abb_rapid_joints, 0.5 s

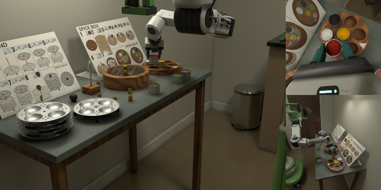R joints 89 76 -86 92 -135 73 58, 788 -436 97, 37 -48 -79, -79 -61 0, 50. Torso joints 423. Base. Camera -216 1054 546, 55 -76 -35, -81 -58 -2
MoveAbsJ [88.7,75.9,-86.4,91.8,-135.2,72.8,58.4], vmax, fine, tool0;
g_MoveTo 50.4;
Set_torso [423.2];
Set_base [0.0,0.0,0.0];

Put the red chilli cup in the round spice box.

MoveAbsJ [88.7,73.3,-88.4,90.3,-138.0,70.2,58.7], vmax, fine, tool0;
g_MoveTo 40.3;
